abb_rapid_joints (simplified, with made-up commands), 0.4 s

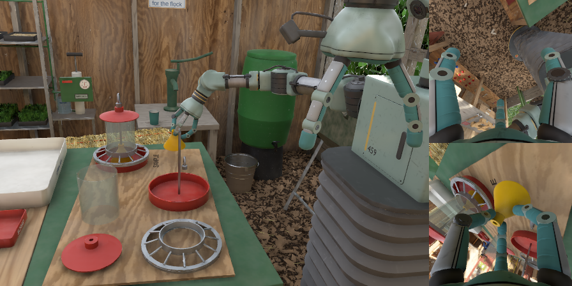R joints 71 76 -75 61 121 -64 -134, 545 -646 125, 55 9 -83, -56 78 -28, 29, tips 0 -18 146, 29 17 147, -12 11 146. L joints 140 48 -97 101 -108 146 -89, 370 260 468, 0 0 -100, 0 -100 0, 142, tips 0 82 147, 71 -41 147, -71 -41 147. Torso joints 408. Base. Camera 618 672 616, -16 -91 -37, -99 15 5
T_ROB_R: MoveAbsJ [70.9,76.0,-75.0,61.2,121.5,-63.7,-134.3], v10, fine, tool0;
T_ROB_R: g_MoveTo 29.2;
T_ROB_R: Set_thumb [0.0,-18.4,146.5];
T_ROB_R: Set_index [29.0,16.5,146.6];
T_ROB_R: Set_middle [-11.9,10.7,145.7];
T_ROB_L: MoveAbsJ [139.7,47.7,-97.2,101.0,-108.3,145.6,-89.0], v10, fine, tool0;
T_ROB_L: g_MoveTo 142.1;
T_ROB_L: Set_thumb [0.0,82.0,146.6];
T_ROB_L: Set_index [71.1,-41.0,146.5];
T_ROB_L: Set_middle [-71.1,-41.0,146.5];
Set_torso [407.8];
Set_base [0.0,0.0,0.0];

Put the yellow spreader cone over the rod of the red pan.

T_ROB_R: MoveAbsJ [89.0,72.0,-75.4,66.2,130.9,-96.1,-131.9], v300, fine, tool0;
T_ROB_R: g_MoveTo 14.3;
T_ROB_R: Set_thumb [0.0,-10.4,143.2];
T_ROB_R: Set_index [29.3,16.6,146.7];
T_ROB_R: Set_middle [-5.7,1.5,141.2];
T_ROB_L: MoveAbsJ [139.7,47.6,-97.2,100.9,-108.4,145.6,-89.1], v10, fine, tool0;
Set_base [-0.1,0.0,0.0];
